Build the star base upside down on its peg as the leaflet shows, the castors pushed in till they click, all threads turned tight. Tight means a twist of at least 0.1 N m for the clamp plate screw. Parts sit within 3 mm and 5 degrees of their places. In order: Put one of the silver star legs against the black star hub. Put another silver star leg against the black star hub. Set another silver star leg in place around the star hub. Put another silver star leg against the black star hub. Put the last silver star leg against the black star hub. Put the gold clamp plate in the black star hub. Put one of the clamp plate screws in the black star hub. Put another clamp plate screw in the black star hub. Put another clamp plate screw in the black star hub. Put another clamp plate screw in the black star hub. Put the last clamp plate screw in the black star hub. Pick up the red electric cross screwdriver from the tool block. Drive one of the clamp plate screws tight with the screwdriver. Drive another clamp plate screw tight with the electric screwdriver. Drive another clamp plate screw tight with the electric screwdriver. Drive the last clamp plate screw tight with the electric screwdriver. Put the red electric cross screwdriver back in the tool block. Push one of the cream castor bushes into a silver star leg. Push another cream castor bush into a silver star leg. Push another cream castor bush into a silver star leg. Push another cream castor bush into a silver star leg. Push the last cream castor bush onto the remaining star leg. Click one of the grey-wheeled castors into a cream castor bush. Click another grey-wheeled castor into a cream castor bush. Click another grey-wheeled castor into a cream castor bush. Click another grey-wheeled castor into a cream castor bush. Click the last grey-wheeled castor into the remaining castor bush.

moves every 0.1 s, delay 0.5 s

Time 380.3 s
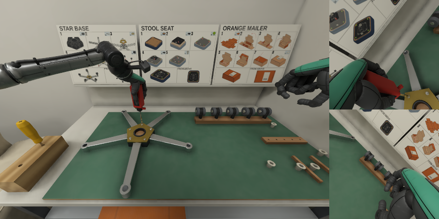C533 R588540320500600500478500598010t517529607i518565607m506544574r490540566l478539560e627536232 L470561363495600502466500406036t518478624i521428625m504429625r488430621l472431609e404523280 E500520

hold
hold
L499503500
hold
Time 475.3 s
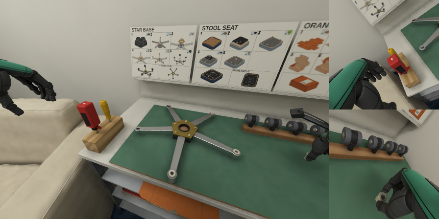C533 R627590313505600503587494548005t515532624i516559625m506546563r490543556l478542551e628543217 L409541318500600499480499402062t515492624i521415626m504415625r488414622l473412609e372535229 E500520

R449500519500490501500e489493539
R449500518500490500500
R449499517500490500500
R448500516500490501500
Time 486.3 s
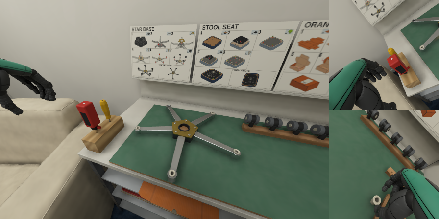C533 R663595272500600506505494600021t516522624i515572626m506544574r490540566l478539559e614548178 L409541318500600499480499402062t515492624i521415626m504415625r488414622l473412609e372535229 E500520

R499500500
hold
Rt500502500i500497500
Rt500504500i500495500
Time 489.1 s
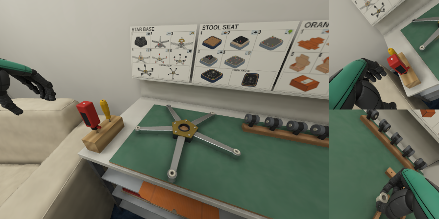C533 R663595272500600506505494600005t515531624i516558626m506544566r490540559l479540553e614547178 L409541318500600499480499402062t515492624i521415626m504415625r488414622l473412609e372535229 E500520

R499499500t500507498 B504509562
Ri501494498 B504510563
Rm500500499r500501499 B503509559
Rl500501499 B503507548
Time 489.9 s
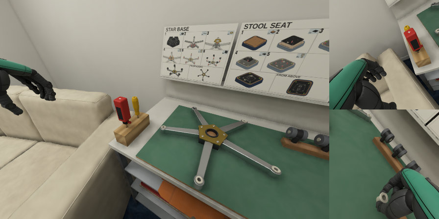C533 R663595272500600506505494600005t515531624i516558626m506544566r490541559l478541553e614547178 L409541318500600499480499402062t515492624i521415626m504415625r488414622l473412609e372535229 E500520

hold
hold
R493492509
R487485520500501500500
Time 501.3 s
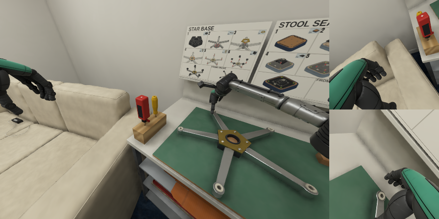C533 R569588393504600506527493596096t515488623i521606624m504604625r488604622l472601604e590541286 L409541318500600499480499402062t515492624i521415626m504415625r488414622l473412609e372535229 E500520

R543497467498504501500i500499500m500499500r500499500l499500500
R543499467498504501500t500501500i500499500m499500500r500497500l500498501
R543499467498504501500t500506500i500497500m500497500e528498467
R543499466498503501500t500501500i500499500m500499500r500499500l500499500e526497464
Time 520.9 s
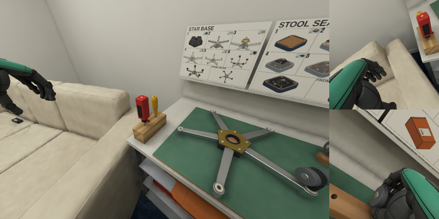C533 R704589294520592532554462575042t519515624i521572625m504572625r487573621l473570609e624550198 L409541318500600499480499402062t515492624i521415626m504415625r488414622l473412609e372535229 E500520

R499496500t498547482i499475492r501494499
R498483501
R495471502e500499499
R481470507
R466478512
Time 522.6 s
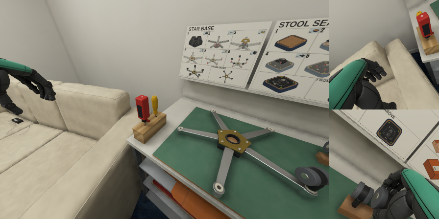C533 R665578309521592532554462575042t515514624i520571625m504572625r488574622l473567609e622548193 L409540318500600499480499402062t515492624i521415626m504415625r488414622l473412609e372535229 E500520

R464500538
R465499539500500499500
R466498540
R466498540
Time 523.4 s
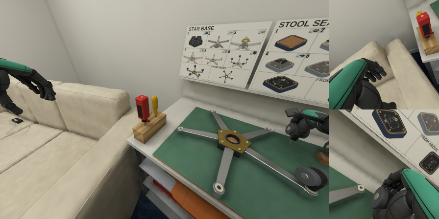C533 R631581339521593531554462575042t515514624i520571625m504572625r488574622l473567609e628543222 L409540318500600499480499402062t515492624i521415626m504415625r488414622l473412609e372535229 E500520

R466498540
R466498540500500500500
R467498540e469494543
R467498540e466495540
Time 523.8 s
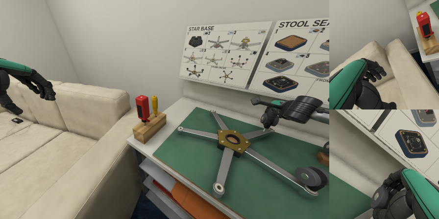C533 R616580357521593531554462575042t515514624i520571625m504572625r488574622l473567609e625538243 L409540318500600499480499402062t515492624i521415626m504415625r488414622l473412609e372535229 E500520

R467497539e463498538
R467498539500500499500e459501535
R469498538e456503533
R471500534e456505528
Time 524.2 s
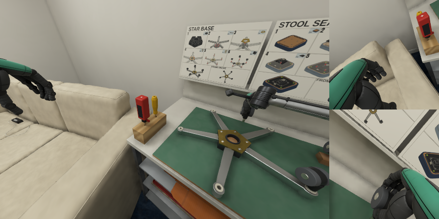C533 R601580374522593530554463576042t515514624i520571625m504572625r488574622l473567609e615536263 L409541318500600499480499402062t515492624i521415626m504415625r488414622l473412609e372535229 E500520

R478505526
R485507518
R494506509
hold
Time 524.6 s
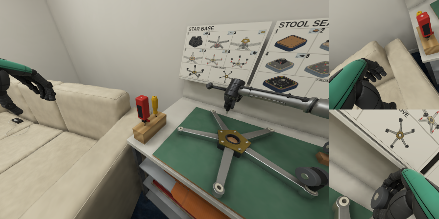C533 R587579392522593530554463576042t515514624i520571625m504572625r488574622l473567609e598535280 L409541318500600499480499402062t515492624i521415626m504415625r488414622l473412609e372535229 E500520

hold
hold
hold
hold
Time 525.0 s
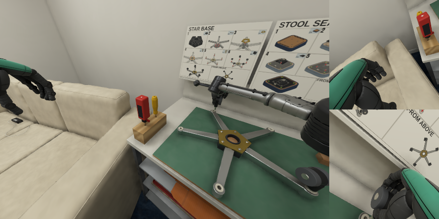C533 R576581403523593530554463576042t515514624i520571625m504572625r488574622l473567609e582538289 L409541318500600499480499402062t515492624i521415626m504415625r488414622l473412609e372535229 E500520

R501502501500500501500
R502505502500500502500
R501506501
R501504500500500501500
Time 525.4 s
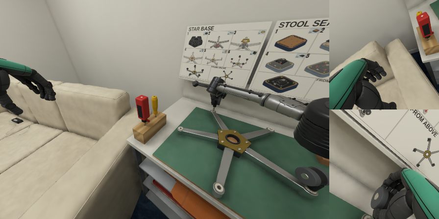C533 R576582404523593530554462576042t515514624i520571625m504572625r488574622l473567609e581538290 L409541318500600499480499402062t515492624i521415626m504415625r488414622l473412609e372535229 E500520

R500505500
R500506499
R500504499
hold
hold
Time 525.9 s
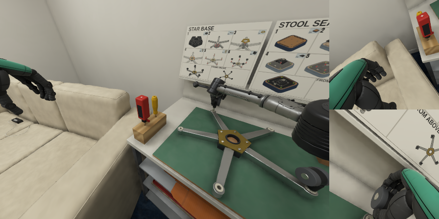C533 R577584405521593530554463576042t515514624i520571625m504572625r488574622l473567609e580539290 L409541318500600499480499402062t515492624i521415626m504415625r488414622l473412609e372535229 E500520

hold
hold
hold
hold
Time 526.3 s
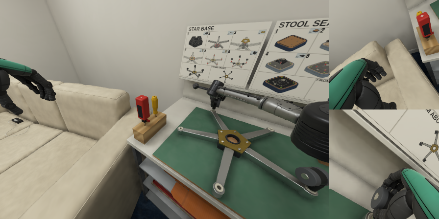C533 R576586405520593530554464576042t515514624i520571625m504572625r488574622l473567609e580540290 L409541318500600499480499402062t515492624i521415626m504415625r488414622l473412609e372535229 E500520

R500499499
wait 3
R501500499
R502501499t500547483i500476493r500493499
R502504499
R501508500
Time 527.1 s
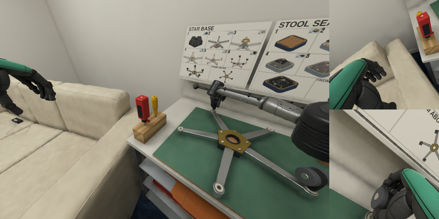C533 R577586405521593530554464576042t515514624i520571625m504572625r488574622l473567609e581540290 L409541318500600499480499402062t515492624i521415626m504415625r488414622l473412609e372535229 E500520

R501509500
R500508500
R501511499
R501514499
R501514500
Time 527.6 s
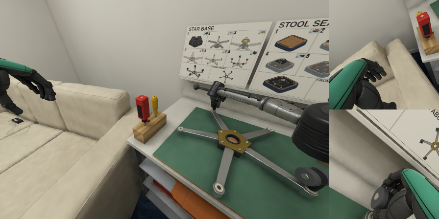C533 R577587405520593530554464576042t515514624i521571625m504572625r487575622l473567609e581541290 L409541318500600499480499402062t515492624i521415626m504415625r488414622l473412609e372535229 E500520

R501512500
R501507500t505546483i499474492r501493498
R501502500
R501498500
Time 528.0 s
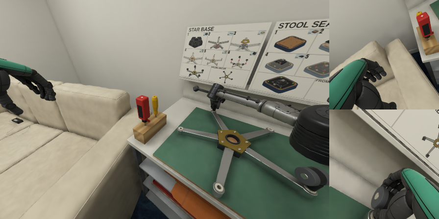C533 R577589405520593531554463575042t515515624i521572626m504573626r487576622l473567609e581542291 L409541318500600499480499402062t515492624i521415626m504415625r488414622l473412609e372535230 E500520

R501495500
Rm500484495r500495499
R499495499
hold
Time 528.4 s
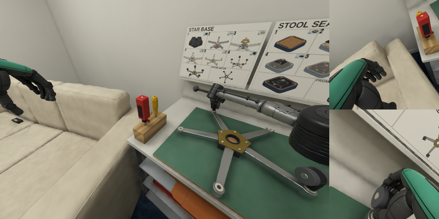C533 R577589405521593531554463575042t515515624i521572626m504573626r488576622l473567609e581542291 L409541318500600499480499402062t515492624i521415626m504415625r488414622l473412609e372535230 E500520

hold
R499499500t502536490i500480494m501488496r500496499
R499500500t500513498i500493499m500496499r500499500
R499494499t500499500i500501500m500501500r500501500l500501500
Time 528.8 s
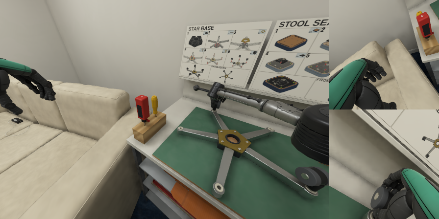C533 R577588404521593530554463576042t516515624i520572626m504572626r488575621l473567609e581542290 L409540318500600499480499402062t515492624i521415626m504415625r488414622l473412609e372535229 E500520

R498488497t500499500i500502500r500502500l500502500e501491501
R497482494t500499500i500502500m500502500r500503500l500503500
R496481492i500503500m500503500r500503500l500503500
R497490495t500498500i500505500m500506500r500506500l500508500
Rt500495500i500510500m500510500r500510500l500515500
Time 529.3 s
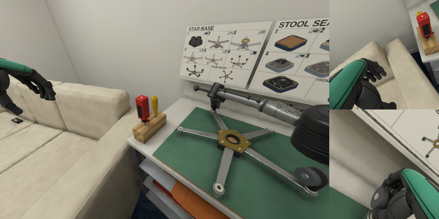C533 R577588405521593531554463576044t516513624i521572626m503573626r487575621l473567609e581542290 L409540318500600499480499402062t515492624i521415626m504415625r488414622l473412609e372535229 E500520

R500501500t500493500i500512500m501512500r500513500l500517500
Rt500495500m501508500r500508500
R500499499t500498500r500502500
R505499495t500501500i500500499m500500499r500497500l500502500
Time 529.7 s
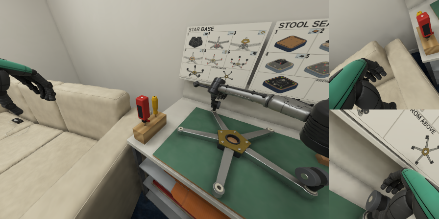C533 R576581403521593531554463575048t516512624i521575626m503575626r487578621l473570609e583538289 L409541318500600499480499402062t515492624i521415626m504415625r488414622l473412609e372535230 E500520

R516499485500499500500i500499500
R528498474500498500500
R537497466500497500500
R540497462500497500500e547493463
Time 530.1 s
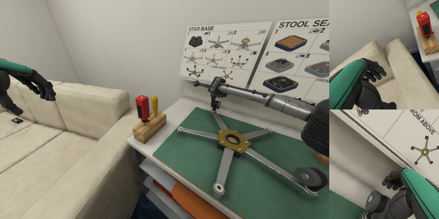C533 R576582402521593530554464576066t516505624i521587626m504587626r487590622l472588609e584538289 L409541318500600499480499402062t515492624i521415626m504415625r488414622l473412609e372535229 E500520

R541497462500497500500l500502499
R541497462499496500500
R541497462499496500500
R541497462500497500500l499504499
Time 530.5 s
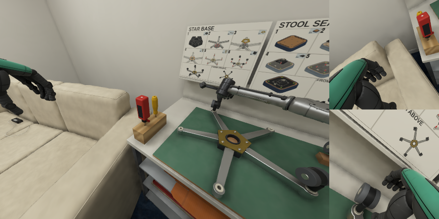C533 R584581395520593531553463577065t515507624i521586626m504586625r487587622l472588610e593537284 L409541318500600499480499402062t515492624i521415626m504415625r488414622l473412609e372535229 E500520

R541497461500497500500
R541497461500496500500
R540497462500496501500l500500499
R540497462500497501500l500499500
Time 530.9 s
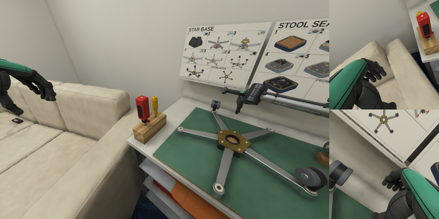C533 R602580379519593532548463579065t515507624i521586626m504586625r487587622l473587610e612536267 L409541318500600499480499402062t515492624i521415626m504415625r488414622l473412609e372535229 E500520

R540497462500497500500l500499500
R541498462500497500500
R541497463500497500500
R540497462500496500500e498510460
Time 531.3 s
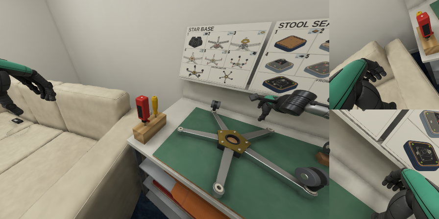C533 R619579362518593534544462581065t515507624i521586626m504586625r487587622l472591609e624538246 L409541318500600499480499402062t515492624i521415626m504415625r488414622l473412609e372535229 E500520

R540497462500496500500e497511463
R540497462500497500500e496510467
R540496463500497500500e494508471
R541498462500497500500e495508474
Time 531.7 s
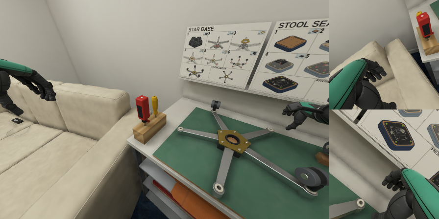C533 R637578346516592535541462583065t515507624i521586626m504586625r487587622l472589609e628542226 L409541318500600499480499402062t515492624i521415626m504415625r488414622l473412609e372535229 E500520

R541498462500497500500
R540497462500496500500
R540497462500496500500
R538497464500497499500
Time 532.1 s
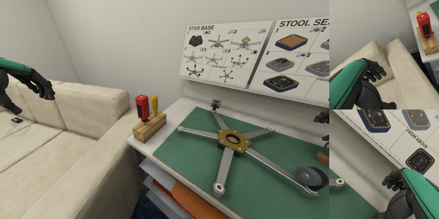C533 R654576330514592536536461585065t515507624i521586626m504586625r487587622l472589609e627546209 L409540318500600499480499402062t515492624i521415626m504415625r488414622l473412609e372535229 E500520

R532498470500497499500
R524498478
R512499489
hold
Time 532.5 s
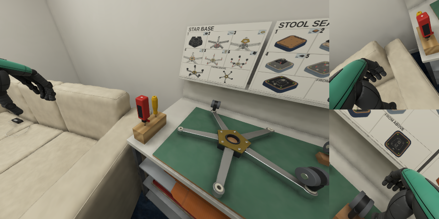C533 R672575314512592537532461586065t515507624i521586626m504586625r487587622l472589609e624549199 L409541318500600499480499402062t515492624i521415626m504415625r488414622l473412609e372535229 E500520

hold
hold
hold
hold
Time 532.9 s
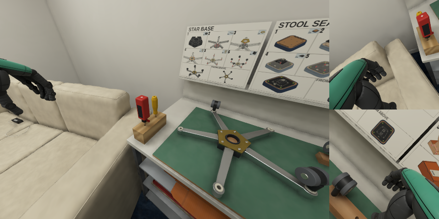C533 R685574302512592538529460587065t515507624i521586626m504586625r487587622l472589609e623551197 L409541318500600499480499402062t515492624i521415626m504415625r488414622l473412609e372535229 E500520

R500500501
hold
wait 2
B500497493
B500491478
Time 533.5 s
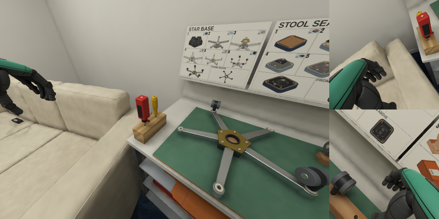C533 R685574302512592537529461587065t515507624i521586626m504586625r487587622l472589609e623551197 L409541318500600499480499402062t515492624i521415626m504415625r488414622l473412609e372535229 E500520

B500485461
B500480448
B500477439
B500476437
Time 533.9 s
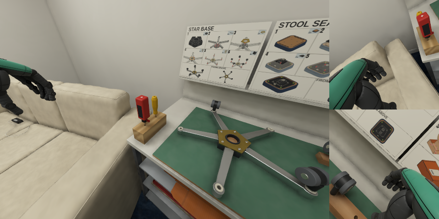C533 R685574302512592537529461587065t515507624i521586626m504586625r487587622l472589609e623551197 L409541318500600499480499402062t515492624i521415626m504415625r488415622l473412609e372535229 E500520

B500478441
B500482452
B500487466
B500494484
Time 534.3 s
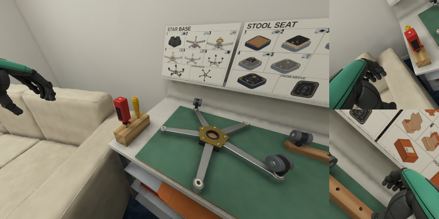C533 R685574302512592537529461587065t515507624i521586626m504586625r487587622l472589609e622551199 L409541318500600499480499402062t515492624i521415626m504415625r488414622l473412609e370535226 E500520

R498498500
hold
hold
hold
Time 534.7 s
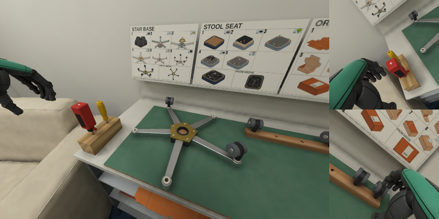C533 R685575302512592537529461587065t515507624i521586626m504586625r487587622l472589609e622551198 L409540318500600499480499402062t515492624i521415626m504415625r488414622l473412609e370535228 E500520

hold
hold
hold
R504501512
